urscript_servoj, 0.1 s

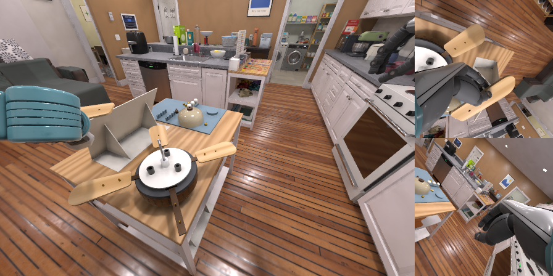R joints 113 73 -56 108 75 -87 34, 507 -392 464, 34 -1 -94, 94 -5 34, 14, tips 15 32 125, 21 61 125, 4 62 125. L joints 137 56 -115 137 57 -104 -69, 485 356 351, 78 63 5, -4 -3 100, 0, tips 17 -40 123, 22 -55 124, 4 -54 121. Torso joints 258. Base. Head 0 39. Camera 173 0 544, 78 0 -63, 0 -100 0
servoj([1.9687, 1.2770, -0.9733, 1.8904, 1.3007, -1.5207, 0.5882]) # right
rq_move(217) # right
set_thumb([0.015, 0.032, 0.125]) # right
set_index([0.021, 0.061, 0.125]) # right
set_middle([0.004, 0.062, 0.125]) # right
servoj([2.3862, 0.9848, -1.9994, 2.3824, 1.0026, -1.8071, -1.2077]) # left
rq_move(255) # left
set_thumb([0.017, -0.040, 0.123]) # left
set_index([0.022, -0.055, 0.124]) # left
set_middle([0.004, -0.054, 0.121]) # left
set_torso([0.258])
set_base([0.000, 0.000, 0.0000])
set_head([0.0005, 0.6806])

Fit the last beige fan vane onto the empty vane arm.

servoj([1.9671, 1.2786, -0.9736, 1.8884, 1.3012, -1.5179, 0.5859]) # right
rq_move(218) # right
set_thumb([0.016, 0.032, 0.125]) # right
servoj([2.3855, 0.9809, -1.9988, 2.3808, 1.0036, -1.8080, -1.2060]) # left
set_thumb([0.018, -0.056, 0.116]) # left
set_index([0.021, -0.047, 0.120]) # left
set_middle([0.004, -0.047, 0.118]) # left
set_base([0.002, -0.005, 0.0110])
set_head([-0.0010, 0.6822])
